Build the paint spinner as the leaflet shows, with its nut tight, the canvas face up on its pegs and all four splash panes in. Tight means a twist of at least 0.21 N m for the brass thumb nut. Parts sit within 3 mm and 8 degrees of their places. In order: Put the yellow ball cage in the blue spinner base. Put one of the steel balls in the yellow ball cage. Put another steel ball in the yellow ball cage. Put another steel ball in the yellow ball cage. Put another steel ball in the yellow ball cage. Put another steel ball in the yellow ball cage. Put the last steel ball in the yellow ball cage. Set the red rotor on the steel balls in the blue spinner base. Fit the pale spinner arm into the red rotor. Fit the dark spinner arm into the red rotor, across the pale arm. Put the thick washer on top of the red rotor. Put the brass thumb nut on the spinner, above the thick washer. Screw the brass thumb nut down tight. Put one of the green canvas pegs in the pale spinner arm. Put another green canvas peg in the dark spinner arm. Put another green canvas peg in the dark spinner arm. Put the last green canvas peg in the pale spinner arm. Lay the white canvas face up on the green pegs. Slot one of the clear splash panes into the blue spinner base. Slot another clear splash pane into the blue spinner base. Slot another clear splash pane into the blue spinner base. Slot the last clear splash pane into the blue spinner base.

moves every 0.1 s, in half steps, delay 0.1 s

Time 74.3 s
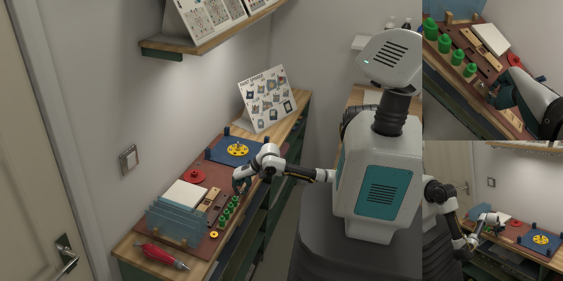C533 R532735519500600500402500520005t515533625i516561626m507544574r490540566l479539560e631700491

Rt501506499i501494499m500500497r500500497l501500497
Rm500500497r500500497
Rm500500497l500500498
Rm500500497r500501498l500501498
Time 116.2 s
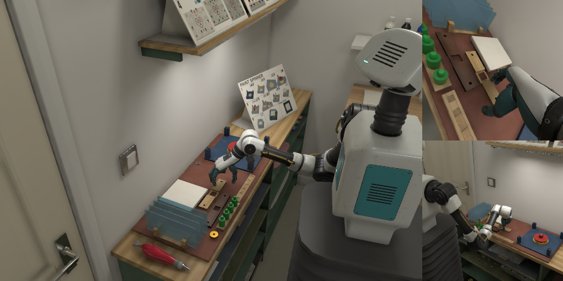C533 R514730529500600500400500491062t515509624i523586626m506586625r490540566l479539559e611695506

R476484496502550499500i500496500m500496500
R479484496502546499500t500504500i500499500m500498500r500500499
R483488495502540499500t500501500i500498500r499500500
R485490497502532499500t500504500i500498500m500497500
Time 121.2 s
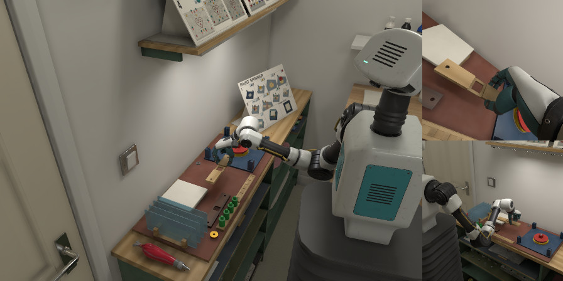C533 R515717548500600500410500543032t515522624i524569626m506569625r490543556l478542551e609692512

R541496603
R541494600
R541496600
R541496600
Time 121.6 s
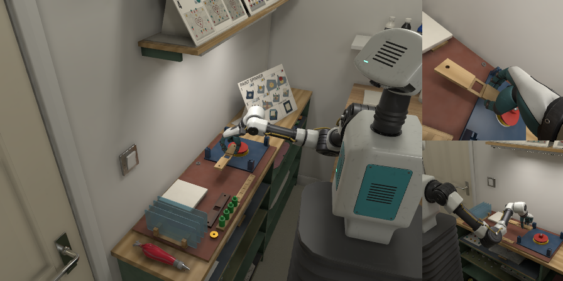C533 R523717570500600500410500543032t515522624i524569626m506569625r490543556l478542551e619678528

R536496594500502500500
R531494585
R528496575
R528496567
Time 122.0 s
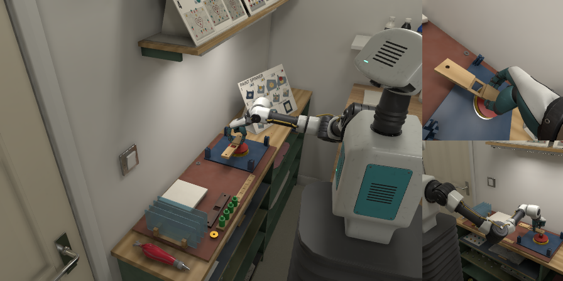C533 R531717591500600499410500544032t515522624i524569626m506569625r490543556l478542551e619668535

R525496557
R520500545
R515508532
R509514518
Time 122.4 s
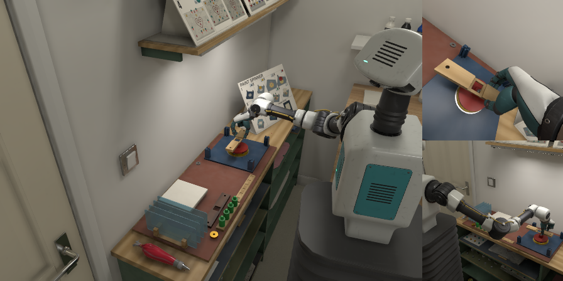C533 R536717604500600499410500544032t515522624i524569626m506569625r490543556l478542551e615665538

R504516505
R502510499
R502504496
hold
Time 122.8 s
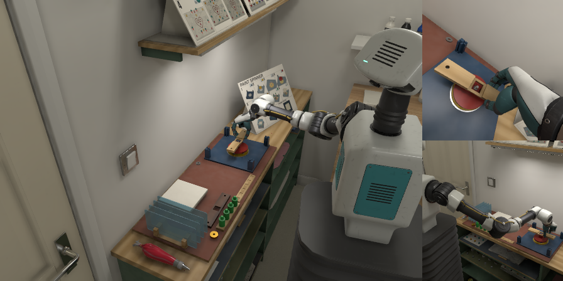C533 R537721607500600499410500544032t515522624i524569626m506569625r490543556l478542551e612666537

hold
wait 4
R502494496
hold
hold
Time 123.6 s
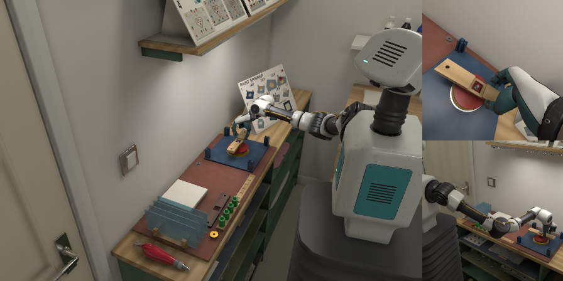C533 R537721607500600500410500544032t515522624i524569626m506569625r490543556l478542551e612666537

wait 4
R500496497
R499496498498498501500
R498498497497496502500
R498498497497496502500
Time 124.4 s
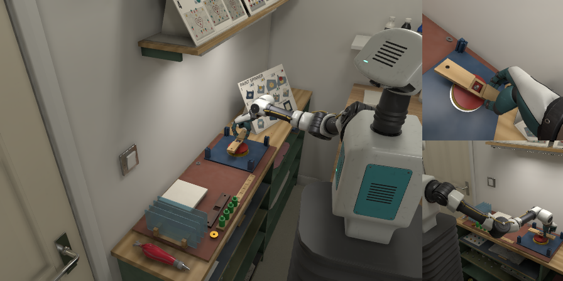C533 R537721607499600499410500543032t515522624i524569626m506569625r490543556l478542551e612666537

R499500498
R500502497500498500500
R500504497
R500504497
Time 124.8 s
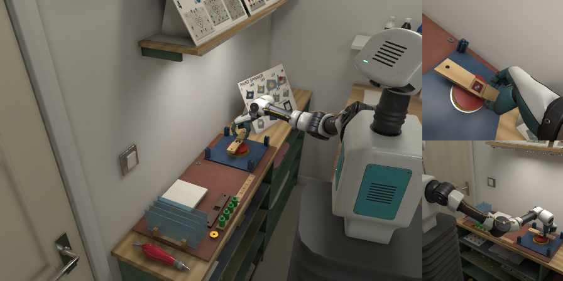C533 R537722607499600498409500541032t515522624i524569626m506569625r490543556l478542551e610666537

R500504497
R502504496
R502504496
R502506496
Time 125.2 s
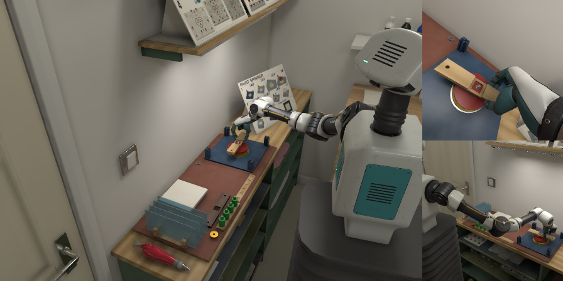C533 R536724607499600498409500541032t515522624i524569626m506569625r490543556l478542551e609667536

R502506496
R502504496t502528492
R500504497
R500504497
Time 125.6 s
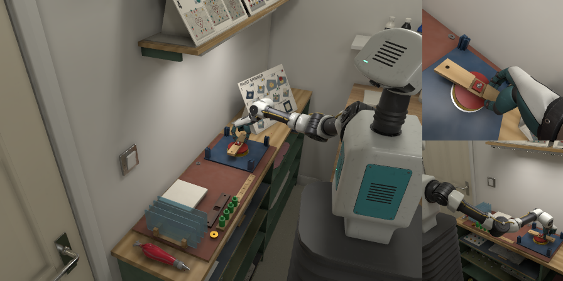C533 R537726607499600498409500541032t515522624i523569625m506569625r490543556l478542551e608667536

R502504496
R502504496
R502504496
R500498497
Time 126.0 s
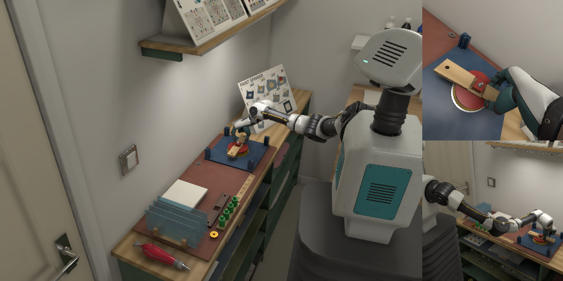C533 R537728607499600498409500541032t515522624i523569625m506569625r490543556l478542551e607668535

hold
hold
hold
hold
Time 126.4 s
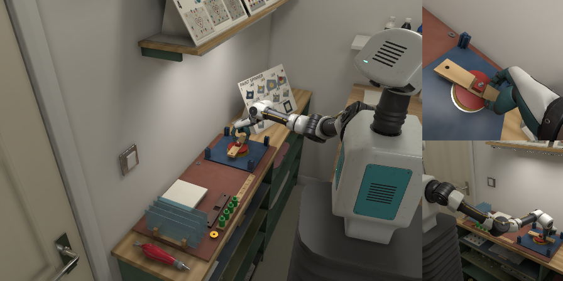C533 R537728607499600498409500541032t515522624i523569625m506569625r490543556l478542551e606668535

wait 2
R502496496500502500500
R502496496500504500500
hold
R502496496500504500500
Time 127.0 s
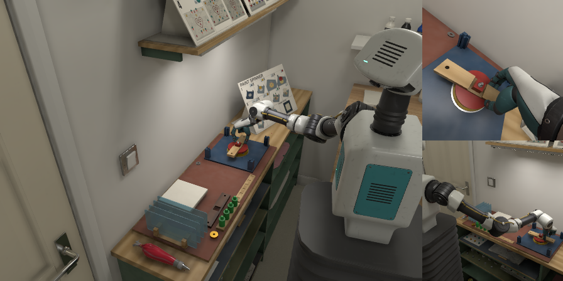C533 R537728607499600498409500542032t515522624i523569625m506569625r490543556l478542551e607668535

hold
hold
hold
R502496496t502522494i499489497m500491497
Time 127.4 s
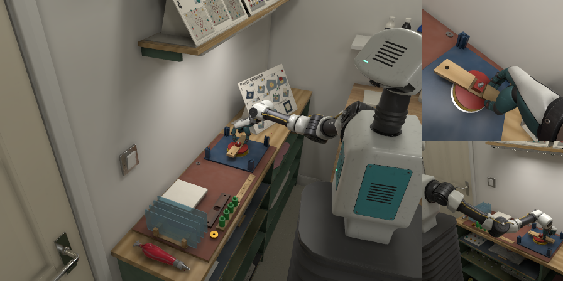C533 R537728607499600498410500544032t514522624i523569625m506569625r490543556l478542551e607669535

Rt501508499i500496499m500497499
Rt500499500i500501500m500501500
Rt500497500i500503500m500503500
Rt500495500i500505500m500505500
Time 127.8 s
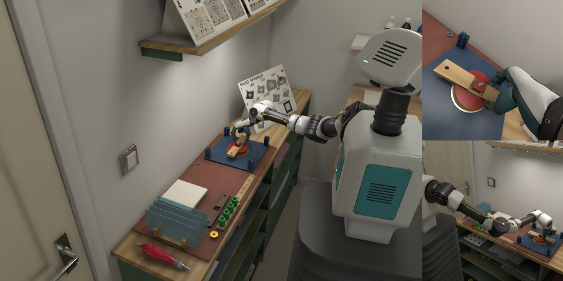C533 R537728607499600498410500544035t514520624i524570626m506570625r490543556l478542551e607669535

Rt500494500i500507500m500507500r500498504l501498502
Rt501495500i500505500m500505500r500499504l501497503
Rm500502500r500498507l500498506
R502494496t500501500
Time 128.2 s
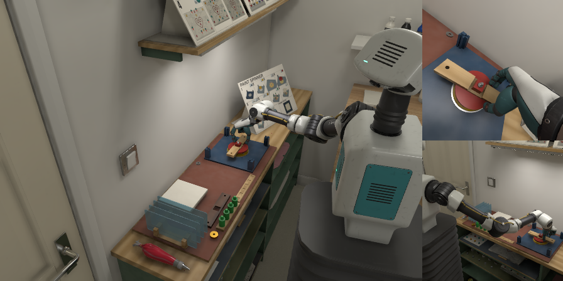C533 R537728607499600498410500544048t515515624i524577626m506577625r490541559l479540553e607669535

R502482496t500502500r500501503l500500503
R500468497r500500502l501500502
R500452497r500500502l501500502
R502442496
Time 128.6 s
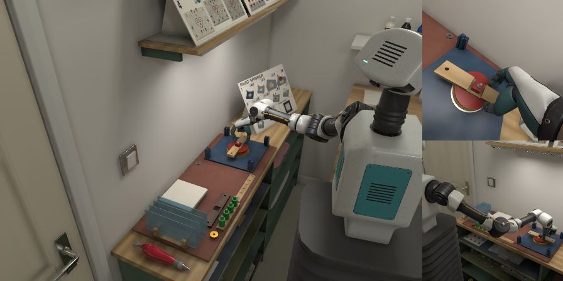C533 R537725607499600498410500544047t515516624i524577626m506577625r490541564l478539558e609668536

R502444496
R502454496
R500472497
hold
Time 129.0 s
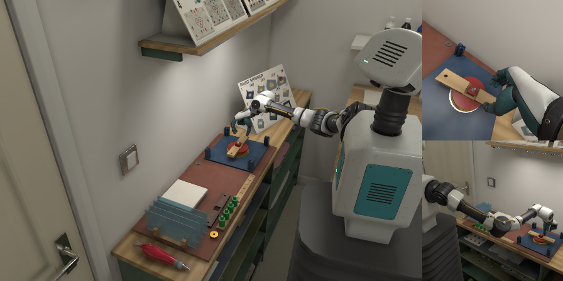C533 R537715607499600498410500544047t515516624i524577626m506577625r490541566l479539559e613664539

hold
hold
B502503500
B509513500
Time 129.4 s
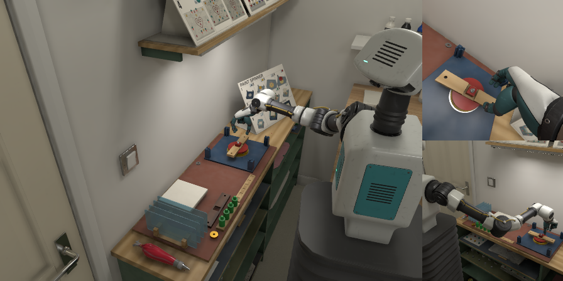C533 R537714607499600498410500544047t515516624i524577626m506577625r490541566l479539559e613663539

B518527499
B525538499
B529543499
B530544499
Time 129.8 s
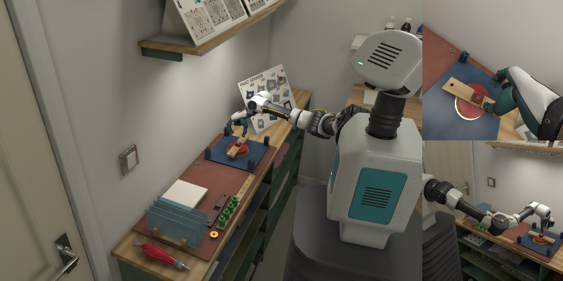C533 R529714600498600497410500544047t515516624i524577626m506577625r490541566l479539559e605663531

B526538499
B518526499
B508512499
hold
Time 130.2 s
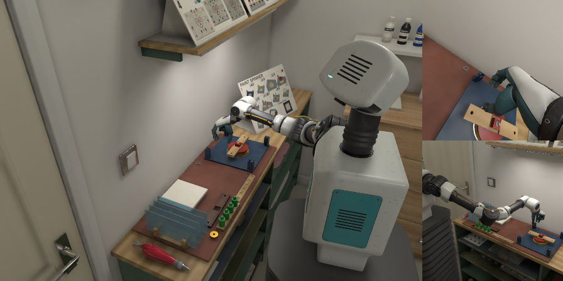C533 R513714586500600498410500544047t515516624i524578626m506577625r490541566l479539559e590663519

hold
hold
hold
hold
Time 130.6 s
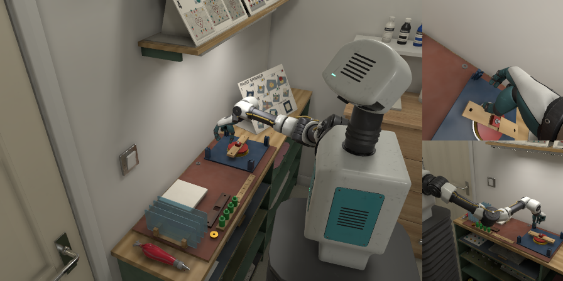C533 R516715589499600497411500545047t515516624i524578626m506577625r490541566l479539559e590663519

hold
hold
R504498499
hold
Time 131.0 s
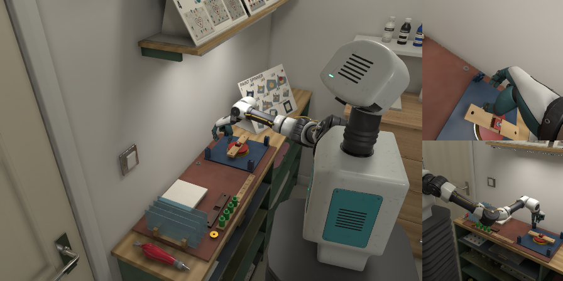C533 R514714587499600498410500544047t515516624i524578626m506577625r490541566l479539559e590663518

hold
R499496480t500497500i500503500m500503500
R499500463
R501504446t500498500
